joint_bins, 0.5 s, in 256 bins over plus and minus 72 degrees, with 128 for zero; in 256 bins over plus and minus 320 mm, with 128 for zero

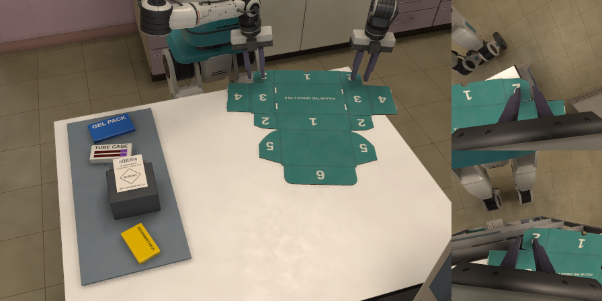R joints 98 12 -99 118 88 -73 128, 307 39 18, 5 13 -99, 36 92 14, 32. L joints 101 68 -106 101 97 -83 10, 434 362 14, -4 -7 -100, 36 93 -8, 32. Torso joints 312. Base. Camera 1501 -499 1030, -64 23 -73, 34 94 0

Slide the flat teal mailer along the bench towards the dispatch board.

128 128 128 128 128 128 128 64 128 128 128 128 128 128 128 64 128 128 128 128
